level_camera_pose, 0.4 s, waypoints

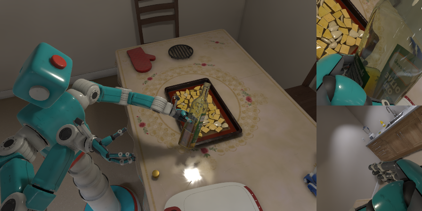R -109 459 316, 95 -12 29, 30 11 -95, 63, tips 10 -8 81, 14 69 82, 3 70 83, -8 70 80, -19 69 68. L 98 745 607, 71 13 -69, -47 -64 -61, 59, tips 10 0 83, 13 -70 81, 2 -67 82, -9 -67 81, -19 -68 68. Camera 1681, -5 72 69, 100 7 0
R473615329595488529530511405063t500500500i500500500m500500500r500500500l500500500 L524686402571513431453436439059t500500500i500500500m500500500r500500500l500500500

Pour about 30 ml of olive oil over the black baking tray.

R473615329595488529531511405063 L529689410585507448471423443044t506455490i500530502m501513500r501506501l500501501
